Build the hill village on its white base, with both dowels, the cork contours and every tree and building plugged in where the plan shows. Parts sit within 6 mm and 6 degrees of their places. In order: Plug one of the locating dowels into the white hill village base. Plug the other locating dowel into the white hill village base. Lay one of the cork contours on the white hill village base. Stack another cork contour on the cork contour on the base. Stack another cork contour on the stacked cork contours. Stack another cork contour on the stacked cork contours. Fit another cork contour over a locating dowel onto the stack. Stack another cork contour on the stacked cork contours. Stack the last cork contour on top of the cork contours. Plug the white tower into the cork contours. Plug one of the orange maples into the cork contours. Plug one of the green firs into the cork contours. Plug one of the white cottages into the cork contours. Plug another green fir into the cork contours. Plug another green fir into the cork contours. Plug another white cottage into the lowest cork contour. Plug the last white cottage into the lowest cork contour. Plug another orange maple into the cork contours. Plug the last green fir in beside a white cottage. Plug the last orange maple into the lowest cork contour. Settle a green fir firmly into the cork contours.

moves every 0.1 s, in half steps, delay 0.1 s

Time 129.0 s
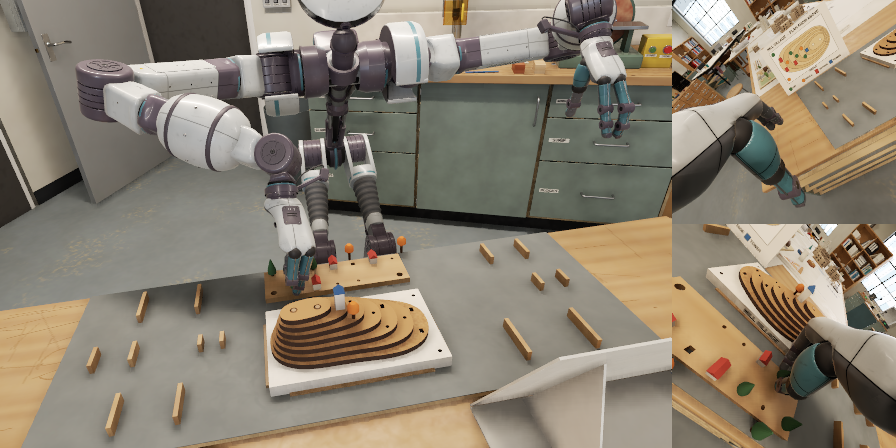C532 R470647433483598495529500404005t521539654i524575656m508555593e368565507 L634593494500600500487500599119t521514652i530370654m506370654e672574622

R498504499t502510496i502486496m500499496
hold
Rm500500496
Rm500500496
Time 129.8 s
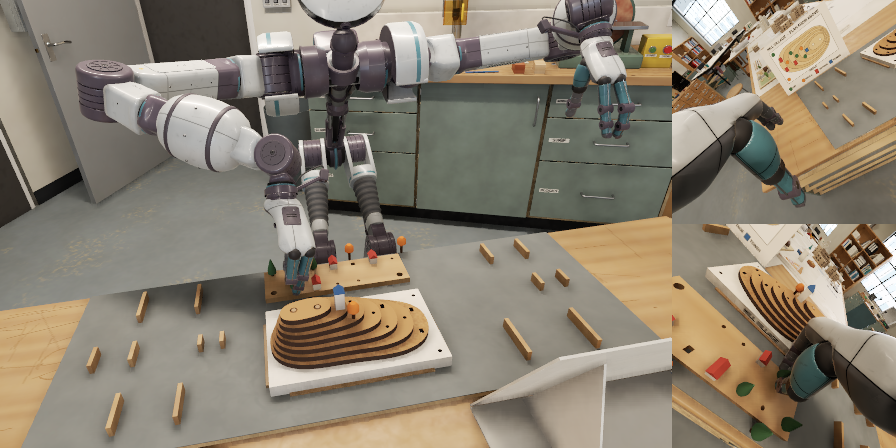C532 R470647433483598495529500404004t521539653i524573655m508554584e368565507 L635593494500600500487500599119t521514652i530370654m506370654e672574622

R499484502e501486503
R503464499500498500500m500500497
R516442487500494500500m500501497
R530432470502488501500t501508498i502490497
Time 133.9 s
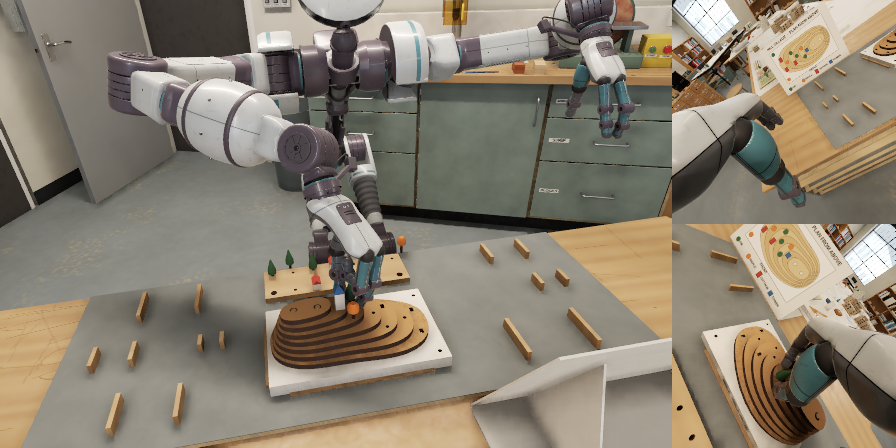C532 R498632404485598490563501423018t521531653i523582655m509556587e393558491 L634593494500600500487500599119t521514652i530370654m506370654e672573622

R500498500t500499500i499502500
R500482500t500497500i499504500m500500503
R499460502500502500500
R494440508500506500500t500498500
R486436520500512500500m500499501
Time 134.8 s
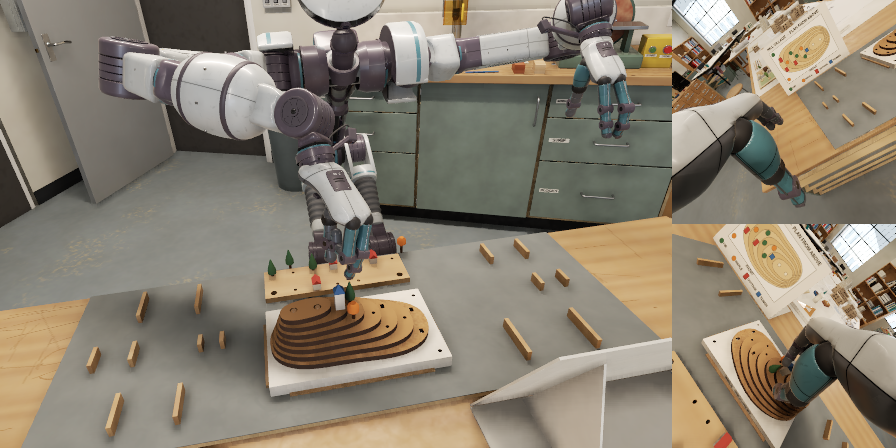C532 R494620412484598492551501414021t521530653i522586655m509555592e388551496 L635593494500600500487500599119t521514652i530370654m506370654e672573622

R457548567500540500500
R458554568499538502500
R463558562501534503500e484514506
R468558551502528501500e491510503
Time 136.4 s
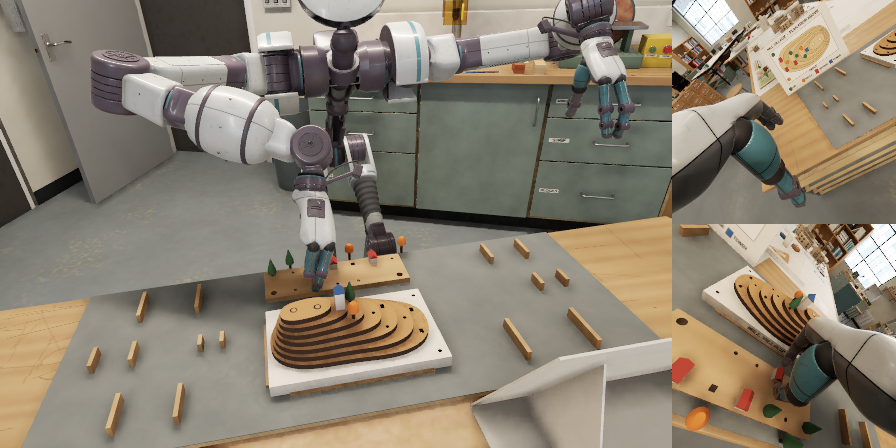C532 R481645435482598498509499400020t521530653i522586655m509554593e381559498 L635593494500600500487500599119t521514652i530370654m506370654e672573622

hold
hold
Rt500503500i500496500
Rt500505500i500495500
hold
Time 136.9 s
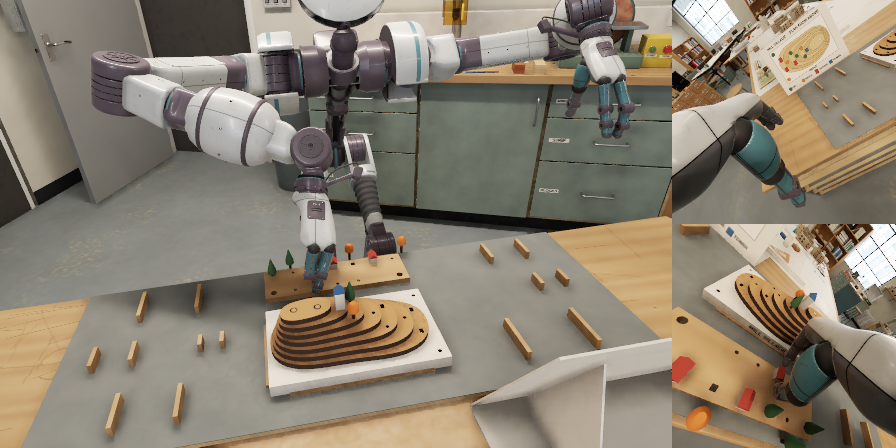C532 R481646435482598498509499400018t521531653i523585655m509554593e381559498 L634593494500600500487500599119t521514652i530370654m506370654e672573622

Rt500504500i501495500
Rt500503500i501495500
Rt500503500i501495500
Rt500504500i500495500
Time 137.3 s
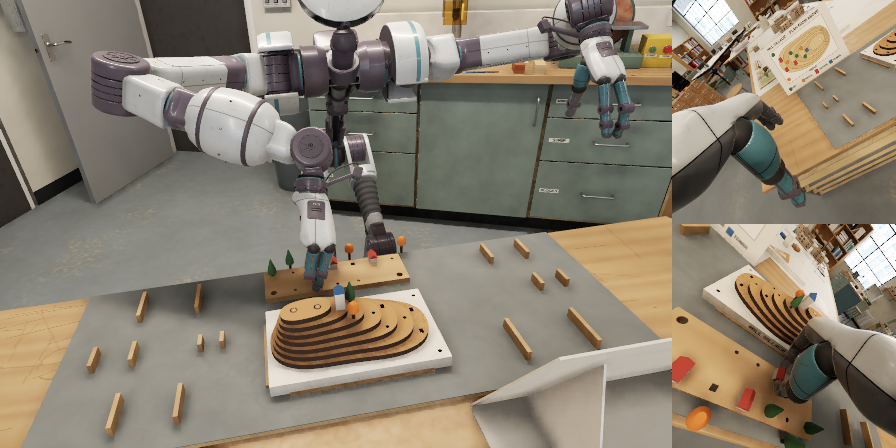C532 R481646435482598498509499400010t521536653i524579655m509554593e381559498 L634593494500600500487500599119t521514652i530370654m506370654e672573622

Rt501500500i500498500
Rt500503499i500495498m500500499
Rt500507498i501492497m500500496
Rt501509498i502491497
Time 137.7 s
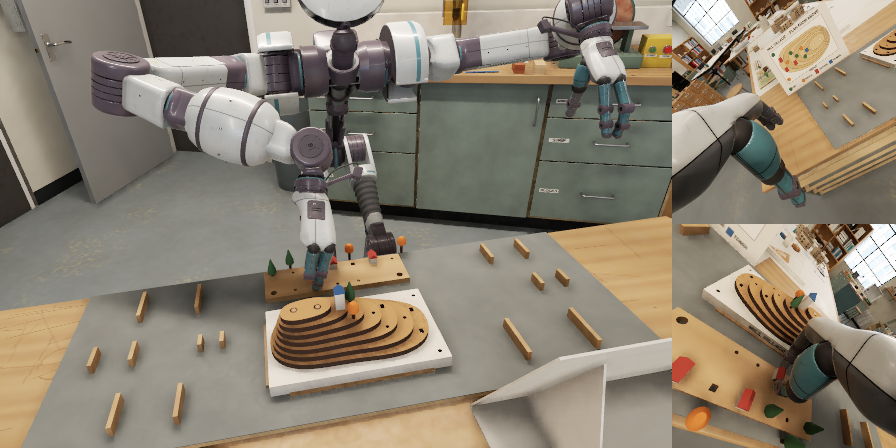C532 R481646435482598498509499400009t521536653i523577655m509554592e381559498 L634593494500600500487500599119t521514652i530370654m506370654e672573622

Ri501492498m500500496
Rt501509498i501492498m500500496
Rm500500496
Rm500500496
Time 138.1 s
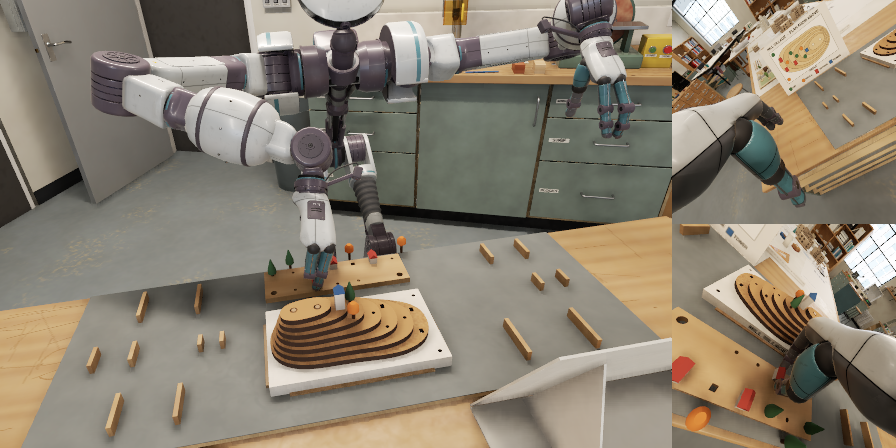C532 R481646435482598498509499400008t521537653i524577655m509554587e381559498 L634593494500600500487500599119t521514652i530370654m506370654e672573622

hold
Rm500500496
R500490500
R500474500m500500496
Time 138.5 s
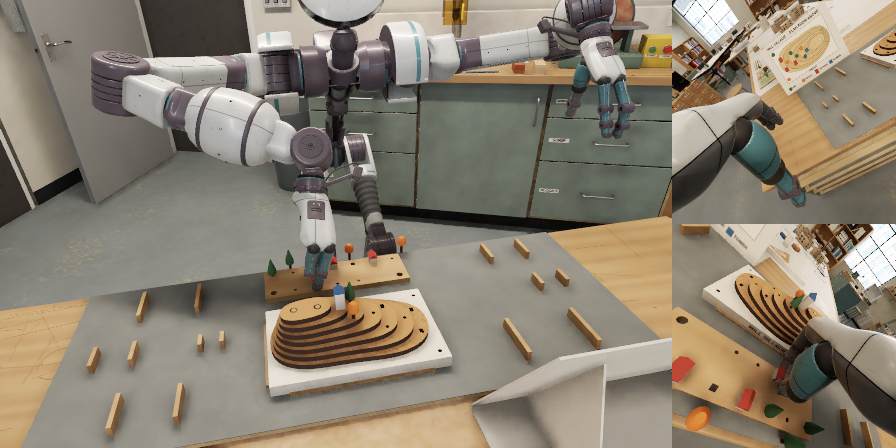C532 R481646435482598498509499400008t521537653i524577655m509555582e381559498 L634593494500600500487500599119t521514652i530370654m506370654e672573622

R510456492
R525446478m500501498
R544446460e544466482
R560452447502498501500
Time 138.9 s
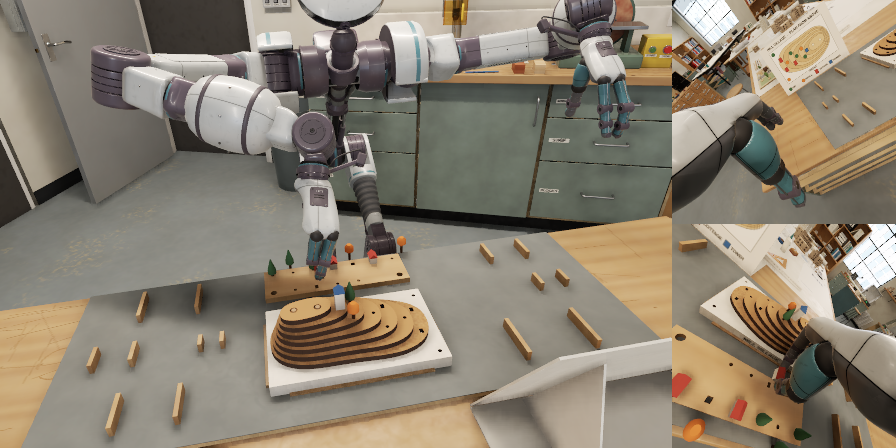C532 R484637432482598498509499400008t521537653i524577655m509555579e383556498 L634593494500600500487500599119t521514652i530370654m506370654e672573622

R572458437
R574464434500498500500
R571472435500498500500
R571478435
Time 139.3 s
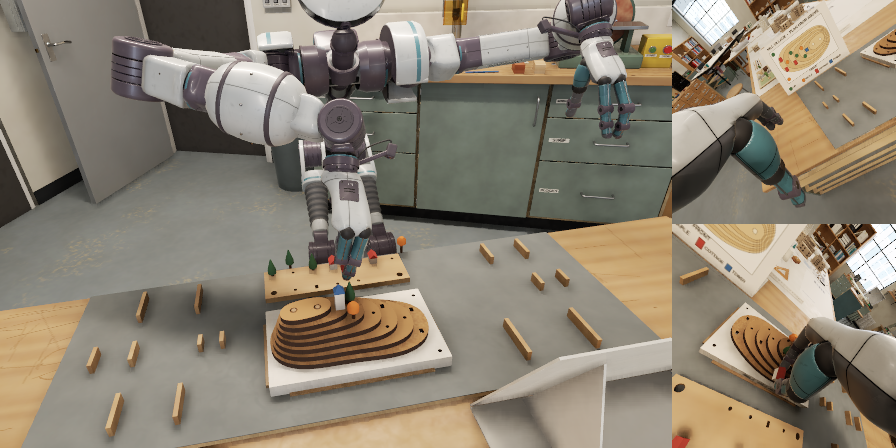C532 R499628418482598499510501401009t521537653i524577655m509555579e397551491 L635593494500600500487500599119t521514652i530370654m506370654e672573622

R564492442498498499500
R554506449498498499500e561508478
R535518466e543506486
R517526482
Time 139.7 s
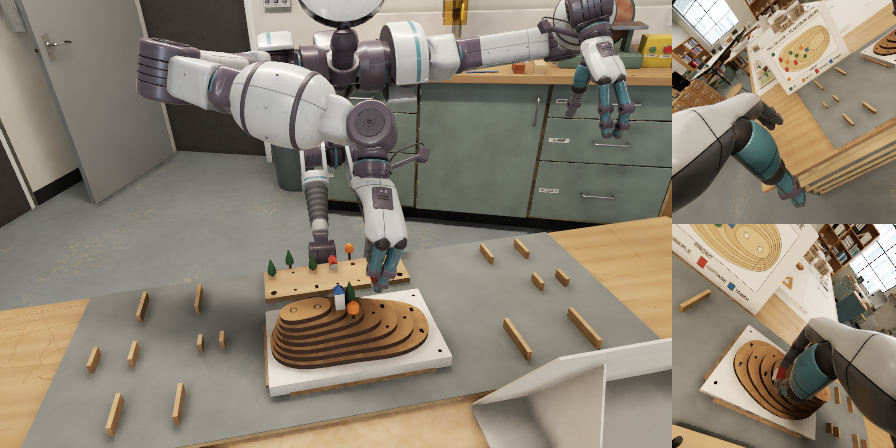C532 R511627407482598500511502401009t521537653i524577655m509555579e413552485 L635593494500600500487500599119t521514652i530370654m506370654e672573622

R502524497
hold
hold
R500500500
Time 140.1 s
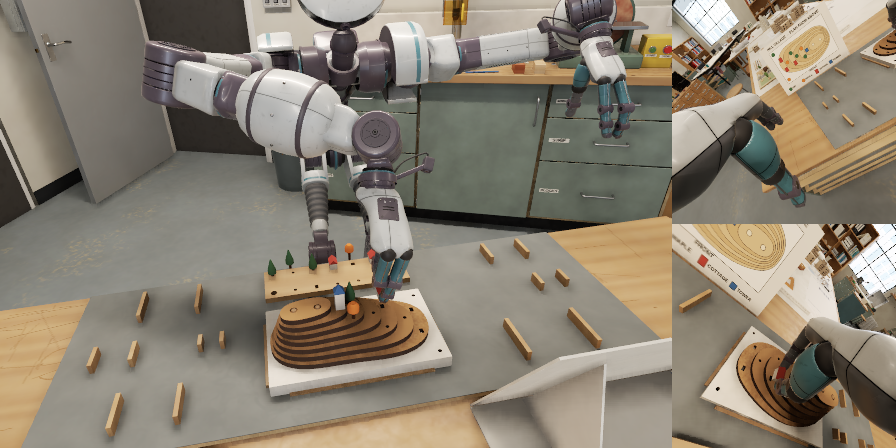C532 R512631406482598499511501401009t521537653i524577655m509555579e416553483 L634593494500600500487500599119t521514652i530370654m506370654e672574622

hold
R501504498
R501508498502500501500
R501512498
R501514498502500501500
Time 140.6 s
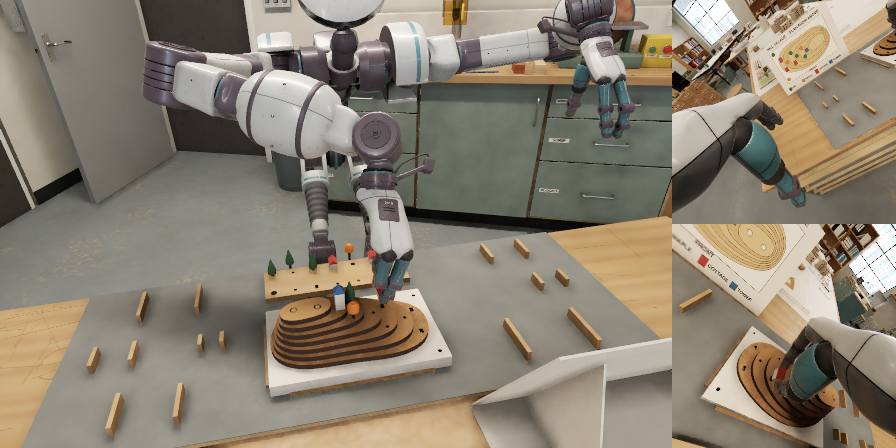C532 R512632405482598499511501401009t521537653i524577655m509555579e416554483 L634593494500600500487500599119t521514652i530370654m506370654e672574622

R500514500
R500512500
R500508500
hold
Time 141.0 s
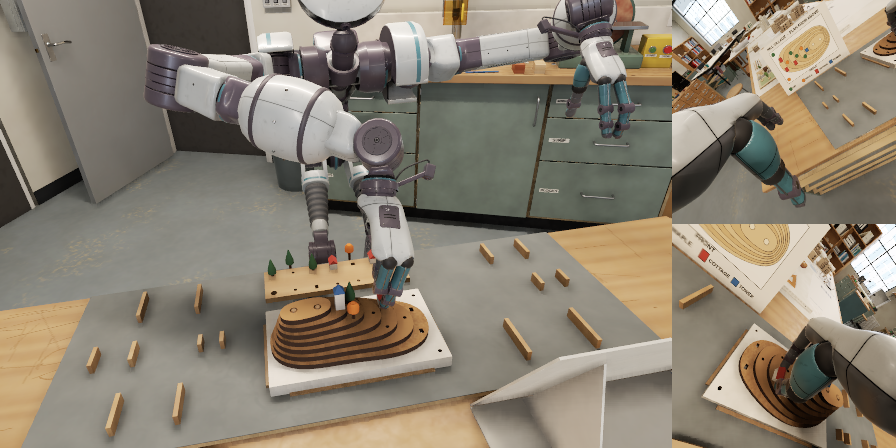C532 R512635405481598500511502401009t521537653i524577655m509555579e416555483 L634593494500600500487500599119t521514652i530370654m506370654e672574622

hold
hold
Rt500504499i501496499
R500500500t500501500i500499500
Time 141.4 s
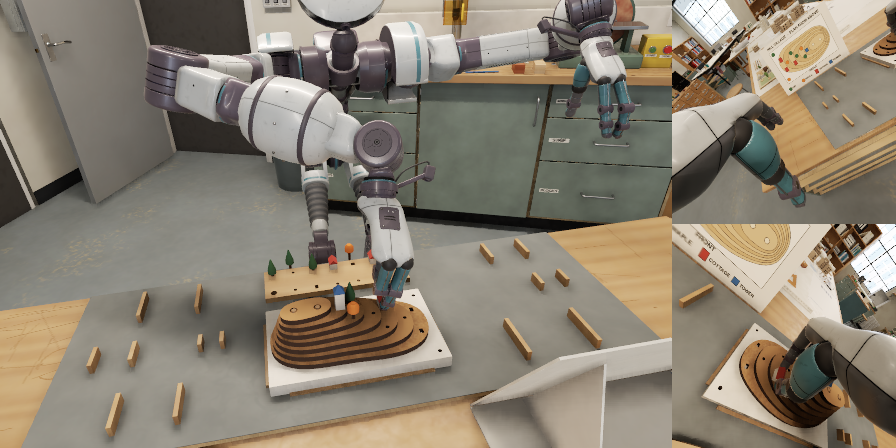C532 R512635405481598500511502401009t521537653i524577655m509555579e417555483 L634593494500600500487500599119t521514652i530370654m506370654e672574622

Rt500499500i500501500
hold
Rt500499500i500501500
Rt500499500i500501500
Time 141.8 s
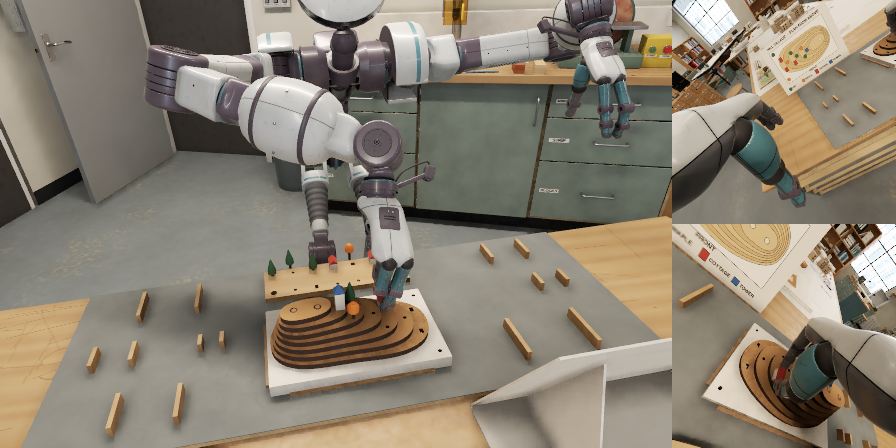C532 R512635405482598500511502401011t521536653i523578655m509555579e417555482 L634593494500600500487500599119t521514652i530370654m506370654e672574622

Rt500495500i499505500m500500501
Ri499505500m500499507
Rt500497500m500500507
Ri500502500m500500507
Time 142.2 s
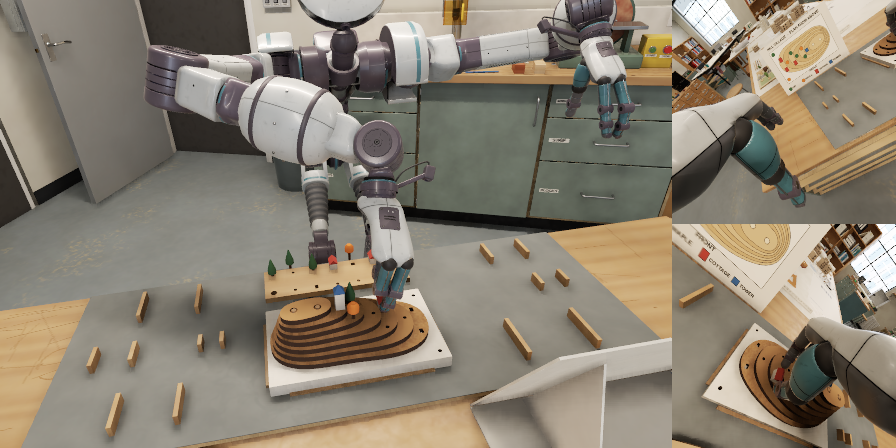C532 R512635405482598500511502401017t521532653i523583655m509555581e417555483 L634593494500600500487500599119t521514652i530370654m506370654e672574622

Rm500501505
Rm500501504
Rm500500503
Rm499500503
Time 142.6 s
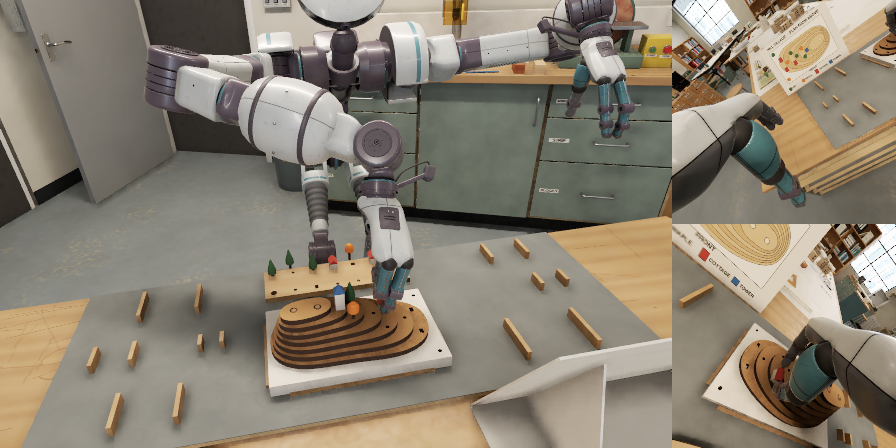C532 R512635405482598500511502401019t521531653i523585655m509555589e417555483 L634593494500600500487500599119t521514652i530370654m506370654e672574622

hold
Rm500500502
Rm500499502
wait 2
R500482500t501501500
R498462503500502500500
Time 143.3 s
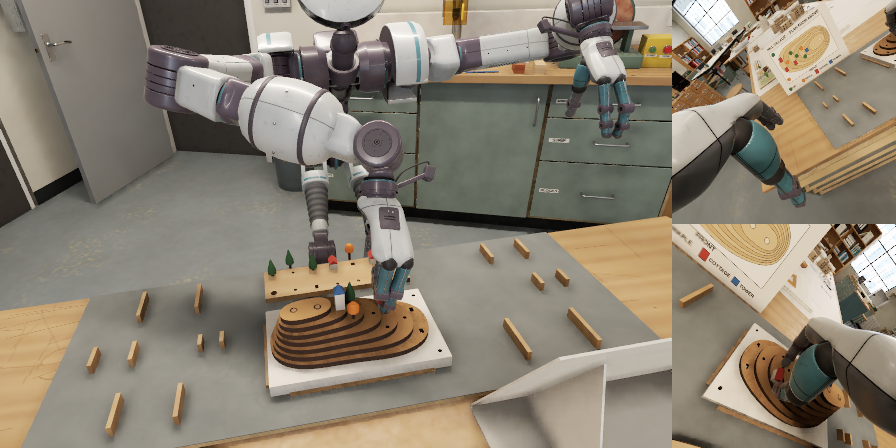C532 R512635405482598500511502401018t521531653i523585655m508554593e417555483 L634593494500600500487500599119t521514652i530370654m506370654e672574622

R484452516500514500500
R470460533500528500500
R460476541500536500500
R457490546500538500500
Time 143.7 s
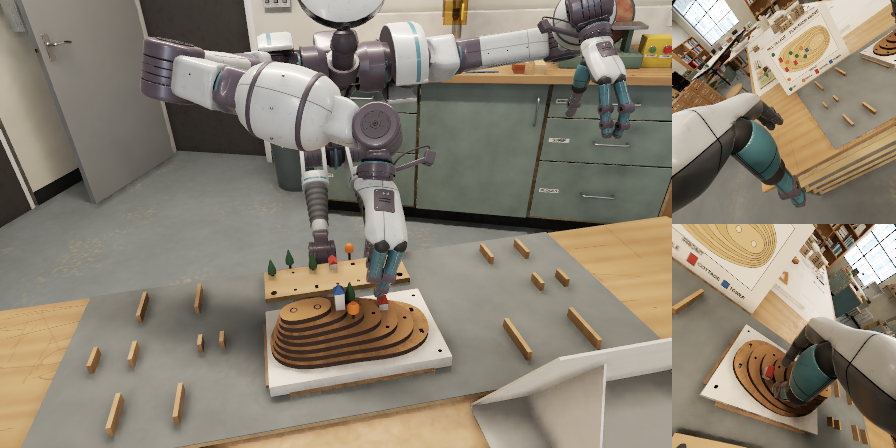C532 R509627409482598501502501400017t522532653i523585655m508554593e415551484 L635593494500600500487500599119t521514652i530370654m506370654e672574622

R455500545502540501500
R455502545501542503500
R457506546501540503500
R456510547501540503500e491488506
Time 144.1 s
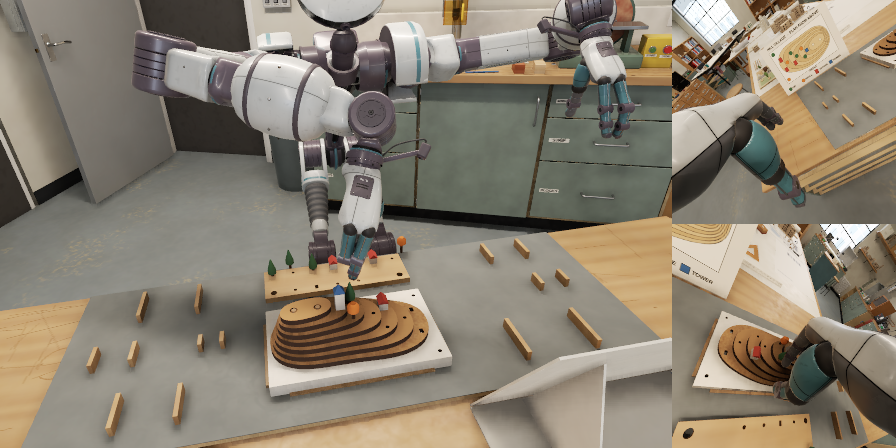C532 R501626418484599505474501404017t522532653i523585655m508554593e411548486 L634593494500600500487500599119t521514652i530370654m506370654e672574622

R455510545502540501500e495492504
R455510545502540501500
R456514547503540502500
R456514547502542504500
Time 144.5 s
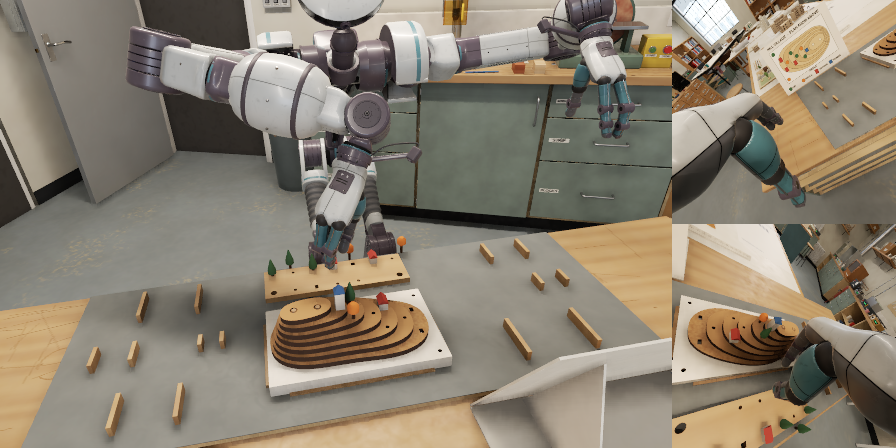C532 R492627428486599509448501415017t522532653i523585655m508554593e408547488 L634593494500600500487500599119t521514652i530370654m506370654e672573622

R457514546501542503500
R455514545502540501500e490488508
R454516546502540501500e492474512
R454514546502540501500e489486509
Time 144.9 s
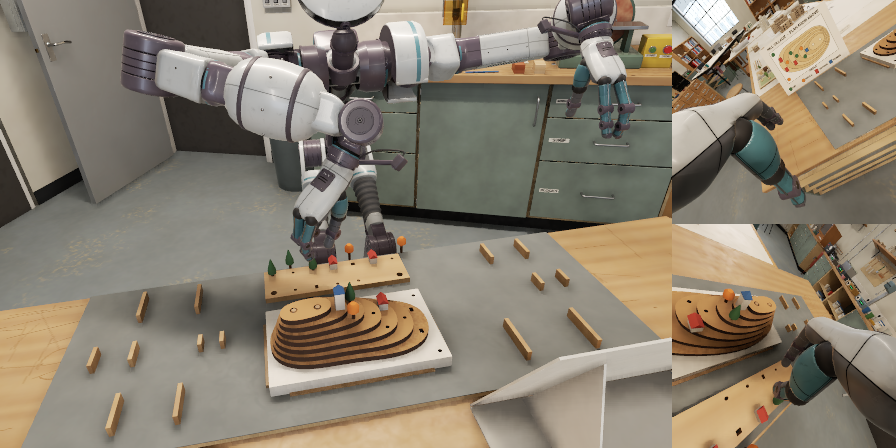C532 R483630438489599513425501433017t522532653i523585655m508554593e404547489 L634593494500600500487500599119t521514652i530370654m506370654e672573622

R456516547502540501500e481504506
R454518546502540501500e478506507
R454518546502540501500e485486512
R457516546502540501500e487482513
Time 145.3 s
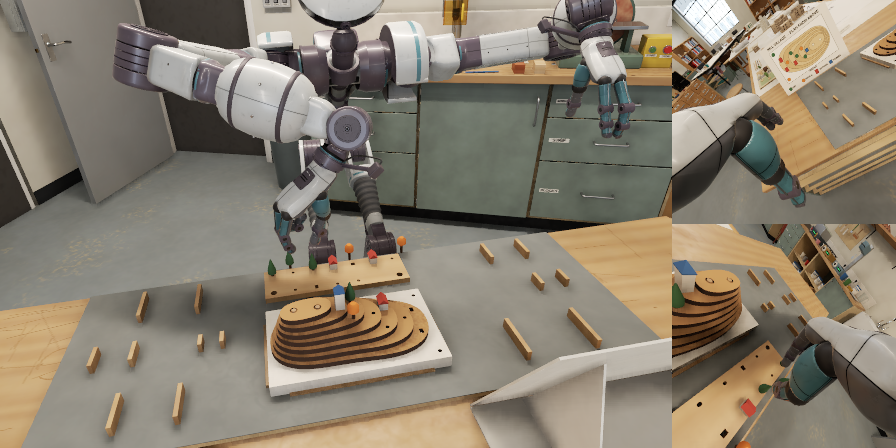C532 R474633448494599515410501457017t522532653i523585655m508554593e400546491 L634593494500600500487500599119t521514652i530370654m506370654e672573622

R463514540502536501500e483494510
R468514534503528502500
R480508518502516501500
R493504507
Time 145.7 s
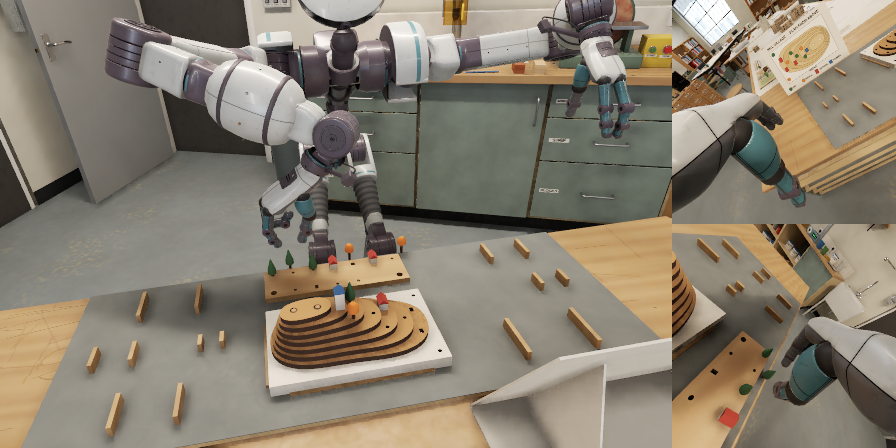C532 R466636457497599517402500481017t522532653i523585655m508554593e396544494 L635593494500600500487500599119t521514652i530370654m506370654e672573622

R499500502502502501500
R500500500
hold
hold
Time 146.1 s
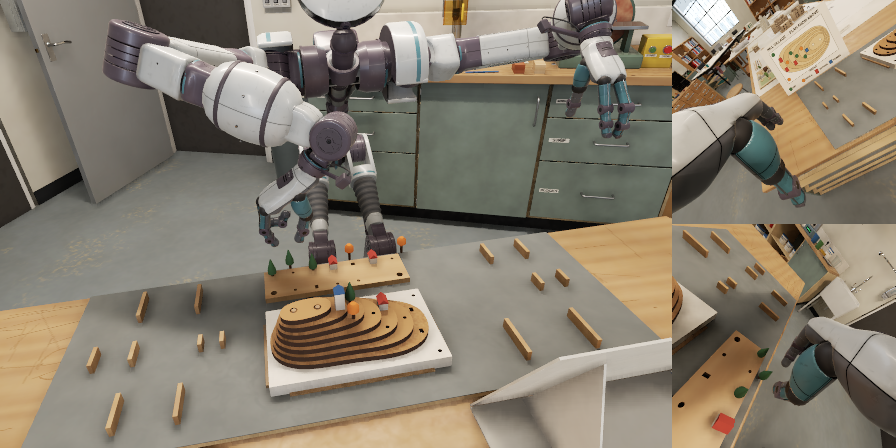C532 R465636458497598517401500484017t522532653i523585655m508554593e395545494 L635593494500600500487500599119t521514652i530370654m506370654e672573622

hold
R501514491
R502530482
R502542482
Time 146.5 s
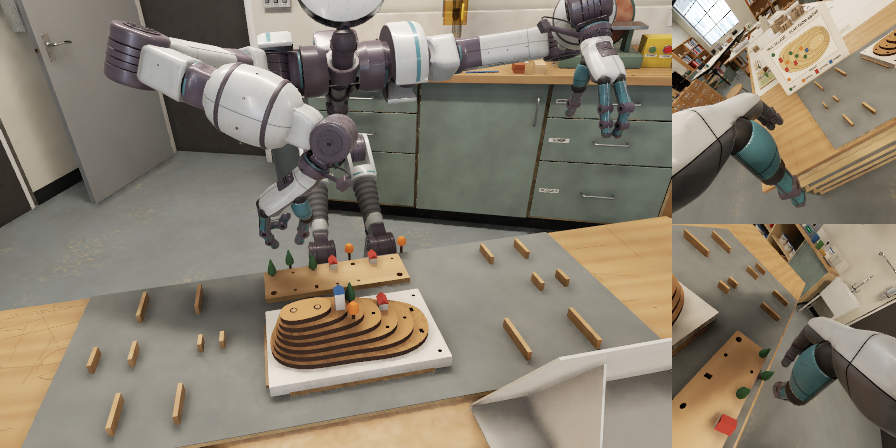C532 R466638457497598517401500484017t522532653i523585655m508554593e396545494 L634593494500600500487500599119t521514652i530370654m506370654e672573622

R501544488498500499500
R499538494
R498528499
R500514500
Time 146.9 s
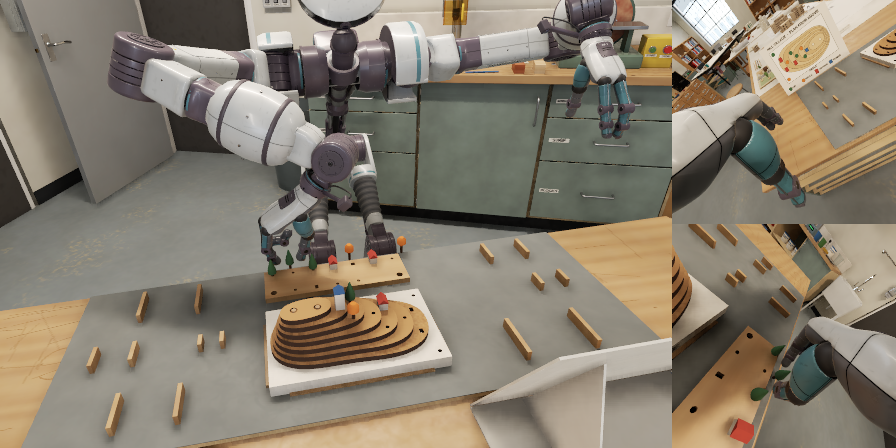C532 R466647454498599517401500484017t522532653i523585655m508554593e397550491 L634593494500600500487500599119t521514652i530370654m506370654e672573622

hold
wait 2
R500500500t500503500i500496500
Rt500505500i501495500
Ri501494500
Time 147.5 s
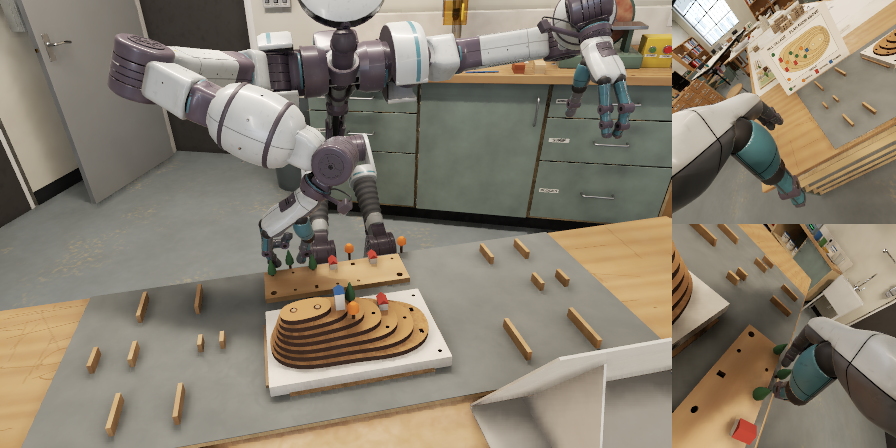C532 R466648454498599517401500484016t522532653i523584655m508554593e397551491 L634593494500600500487500599119t521514652i530370654m506370654e672573622

Rt499504500i500494500
Rt500504500i500495500
Rt500504500i500495500
Rt500504500i501494500
